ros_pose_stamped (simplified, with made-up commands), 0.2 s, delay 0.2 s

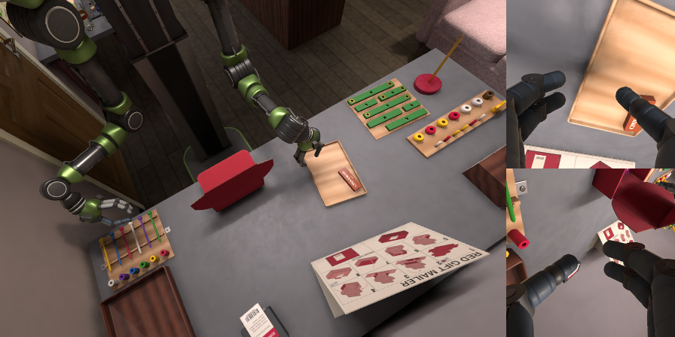R 419 -405 972, 47 75 -46, -36 64 68, 24, tips 0 -21 145, 12 20 146, -12 20 147. L 558 300 893, 20 0 -98, -2 100 0, 48, tips 0 33 146, 12 -32 146, -12 -32 147. Base. Camera 887 -32 1813, -41 11 -91, 50 86 -11
right_pose: {position: {x: 0.4195, y: -0.4046, z: 0.9715}, orientation: {x: -0.060, y: 0.853, z: 0.417, w: 0.306}}
right_gripper: {position: 0.0239}
right_thumb: {thumb_x: 0.0000, thumb_y: -0.0211, thumb_z: 0.1455}
right_index: {index_x: 0.0115, index_y: 0.0199, index_z: 0.1465}
right_middle: {middle_x: -0.0115, middle_y: 0.0199, middle_z: 0.1468}
left_pose: {position: {x: 0.5578, y: 0.2999, z: 0.8929}, orientation: {x: -0.012, y: 0.995, z: -0.001, w: 0.100}}
left_gripper: {position: 0.0478}
left_thumb: {thumb_x: 0.0000, thumb_y: 0.0333, thumb_z: 0.1456}
left_index: {index_x: 0.0115, index_y: -0.0316, index_z: 0.1462}
left_middle: {middle_x: -0.0115, middle_y: -0.0317, middle_z: 0.1467}
base: {forward: 0.0000, left: 0.0000, turn_left: 0.000}

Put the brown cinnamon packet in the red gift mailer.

right_pose: {position: {x: 0.4196, y: -0.4046, z: 0.9714}, orientation: {x: -0.060, y: 0.853, z: 0.418, w: 0.307}}
right_gripper: {position: 0.0241}
right_thumb: {thumb_x: 0.0000, thumb_y: -0.0215, thumb_z: 0.1454}
right_index: {index_x: 0.0115, index_y: 0.0199, index_z: 0.1472}
right_middle: {middle_x: -0.0115, middle_y: 0.0200, middle_z: 0.1468}
left_pose: {position: {x: 0.6377, y: 0.3837, z: 0.8865}, orientation: {x: -0.014, y: 0.993, z: 0.003, w: 0.117}}
left_thumb: {thumb_x: 0.0000, thumb_y: 0.0332, thumb_z: 0.1450}
left_index: {index_x: 0.0115, index_y: -0.0320, index_z: 0.1463}
left_middle: {middle_x: -0.0115, middle_y: -0.0311, middle_z: 0.1464}
base: {forward: -0.0001, left: 0.0001, turn_left: 0.000}
